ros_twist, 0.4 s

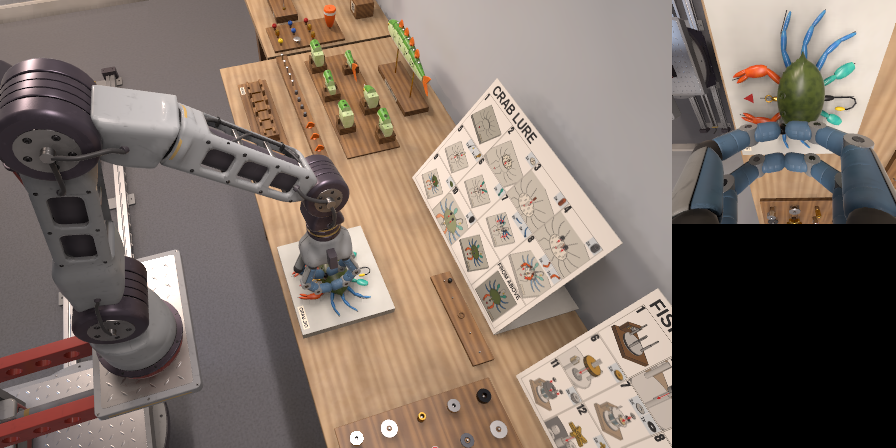R 712 -63 64, 0 -16 -99, 100 1 0, 4, tips 18 -11 131, 18 9 131, -18 7 130, -18 -6 130. Camera 577 -514 929, 18 55 -82, 95 -30 1

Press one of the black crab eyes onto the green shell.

twist: {linear: {x: -0.002, y: 0.013, z: -0.004}, angular: {x: 0.00, y: 0.00, z: 0.00}}
gripper: {position: 0.000}
thumb: {thumb_x: 0.000, thumb_y: -0.003, thumb_z: 0.000}
index: {index_x: 0.000, index_y: 0.005, index_z: 0.003}
middle: {middle_x: 0.000, middle_y: 0.002, middle_z: 0.002}
ring: {ring_x: 0.000, ring_y: 0.000, ring_z: 0.000}
